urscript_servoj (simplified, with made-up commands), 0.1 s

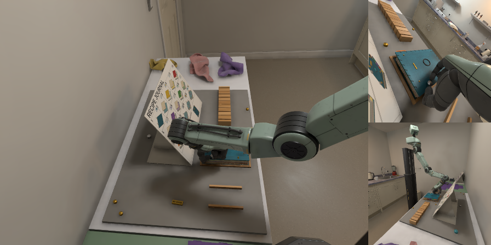R joints 18 31 49 -29 -107 130, 522 -260 47, -3 -2 -100, -87 -50 3, 13, tips 21 34 128, 24 78 130, 8 53 77, -13 50 69. Torso joints 828. Base. Camera 499 372 817, 15 -73 -67, -99 -12 -8
servoj([0.3157, 0.5474, 0.8576, -0.5077, -1.8600, 2.2719])
rq_move(227)
set_thumb([0.021, 0.034, 0.128])
set_index([0.024, 0.078, 0.130])
set_middle([0.008, 0.053, 0.077])
set_ring([-0.013, 0.050, 0.069])
set_torso([0.828])
set_base([0.000, 0.000, 0.0000])

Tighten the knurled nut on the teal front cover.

servoj([0.2970, 0.4727, 0.9860, -0.5733, -1.8279, 2.1091])
rq_move(230)
set_thumb([0.022, 0.035, 0.128])
set_index([0.024, 0.077, 0.130])
set_middle([0.008, 0.052, 0.086])
set_ring([-0.013, 0.049, 0.077])
set_base([0.000, 0.000, -0.0001])
